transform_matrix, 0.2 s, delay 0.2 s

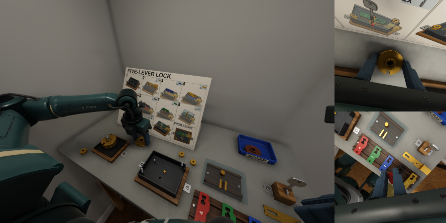R 253 -148 174, 14 14 -98, 74 -67 1, 12. L 373 280 15, 8 -6 -100, -4 -100 5, 55. Base. Head 24 34. Camera 110 36 401, 75 34 -56, 41 -91 0
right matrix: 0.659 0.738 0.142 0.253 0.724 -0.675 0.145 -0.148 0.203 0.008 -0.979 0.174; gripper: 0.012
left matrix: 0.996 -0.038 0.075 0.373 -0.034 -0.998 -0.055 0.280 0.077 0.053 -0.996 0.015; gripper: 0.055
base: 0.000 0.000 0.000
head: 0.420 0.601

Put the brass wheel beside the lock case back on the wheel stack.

right matrix: 0.659 0.738 0.142 0.253 0.724 -0.675 0.144 -0.148 0.202 0.008 -0.979 0.174; gripper: 0.000
left matrix: 0.997 -0.037 0.070 0.372 -0.033 -0.998 -0.062 0.281 0.072 0.059 -0.996 0.068; gripper: 0.046
